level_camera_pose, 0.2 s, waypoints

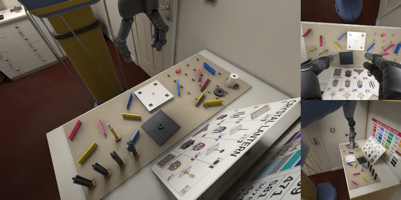R -41 268 419, -1 100 1, 83 0 56, 89, tips 0 -62 177, 15 49 178, -15 49 178. Base. Camera 1472, -6 79 61, 100 7 0
R490567355499600501583500556089t500500500i500500500m500500500 B500500500

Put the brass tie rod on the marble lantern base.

R489570354500600500583500556069t500510500i500488500m500488500
